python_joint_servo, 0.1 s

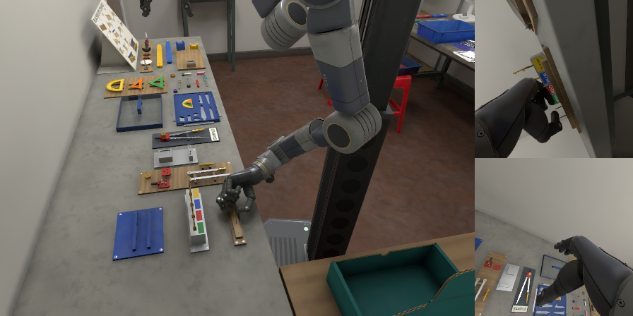R joints -77 65 53 116 -64 -98 -19, 427 -43 469, 0 0 -100, 100 0 0, 96, tips 15 -12 123, 21 106 124, 4 106 125, -13 107 122, -28 104 102. L joints -16 -17 -32 56 -84 -88 61, 236 250 35, 9 94 -32, -100 9 0, 5, tips 17 -32 106, 18 -61 108, 7 -44 74, -10 -40 66, -22 -39 60. Torso joints 766. Base. Camera 187 850 700, 5 -78 -62, -100 -7 0
right.servo_j([-1.345, 1.142, 0.919, 2.018, -1.116, -1.714, -0.333])
right.gripper.move(0.096)
right.move_thumb(0.015, -0.012, 0.123)
right.move_index(0.021, 0.106, 0.124)
right.move_middle(0.004, 0.106, 0.125)
right.move_ring(-0.013, 0.107, 0.122)
right.move_little(-0.028, 0.104, 0.102)
left.servo_j([-0.283, -0.298, -0.559, 0.983, -1.460, -1.530, 1.057])
left.gripper.move(0.005)
left.move_thumb(0.017, -0.032, 0.106)
left.move_index(0.018, -0.061, 0.108)
left.move_middle(0.007, -0.044, 0.074)
left.move_ring(-0.010, -0.040, 0.066)
left.move_little(-0.022, -0.039, 0.060)
torso.move(0.766)
base.move(0.000, 0.000, 0.000)

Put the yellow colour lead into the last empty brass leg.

left.servo_j([-0.276, -0.284, -0.568, 0.950, -1.450, -1.526, 1.080])
left.move_little(-0.021, -0.039, 0.060)
